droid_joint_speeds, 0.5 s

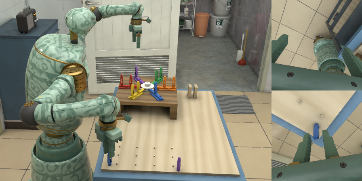R joints 110 128 -83 117 -130 124 -85, 223 -588 76, 0 1 -100, 51 -86 -1, 24. L joints 144 51 -109 94 157 -124 85, 525 298 216, -1 0 -100, 0 -100 0, 110. Torso joints 184. Base. Camera 99 -1628 864, 19 87 -44, 98 -21 1

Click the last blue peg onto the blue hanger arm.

[0.03, 0.01, -0.09, 0.01, 0.00, -0.09, 0.04, 0.78, 0.00, 0.00, 0.00, 0.00, 0.00, 0.00, 0.00, 0.00, 0.000, 0.000, 0.000, 0.000]
